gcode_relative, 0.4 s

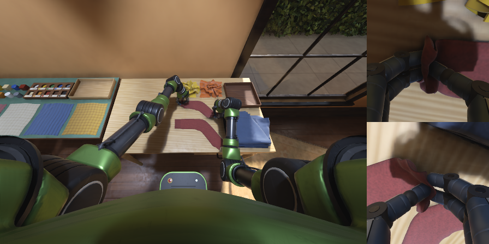R 563 -240 849, 0 0 -100, -91 -42 0, 0, tips 0 -5 140, 12 7 144, -12 7 144. L 699 10 816, 1 8 -100, 0 -100 -8, 0, tips 0 7 140, 12 -10 143, -12 -9 143. Base. Head 0 62. Camera 99 -1 1625, 47 0 -88, 0 -100 0

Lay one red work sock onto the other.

T2 G91 G1 X0.3 Y-4.2 Z-0.9
T2 M100 (thumb) 0.0 -2.0 0.4
T2 M100 (index) 0.0 1.5 -0.5
T2 M100 (middle) 0.0 1.3 -1.2
